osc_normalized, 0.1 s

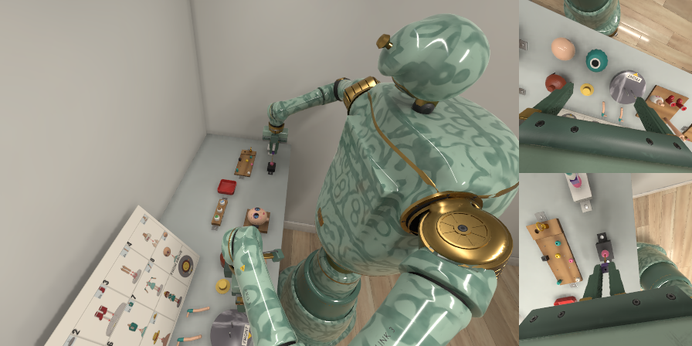R 265 -457 966, 0 0 -100, -99 14 0, 12. L 371 178 1006, -1 0 -100, 0 100 0, 110. Base. Camera 359 430 1675, -3 -72 -70, -100 -1 5

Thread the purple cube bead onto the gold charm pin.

[-0.003, 0.001, -0.053, 0.000, 0.000, 0.000, 1.00, 0.000, 0.000, 0.000, 0.000, 0.000, 0.000, -1.00, 0.000, 0.000, 0.000]
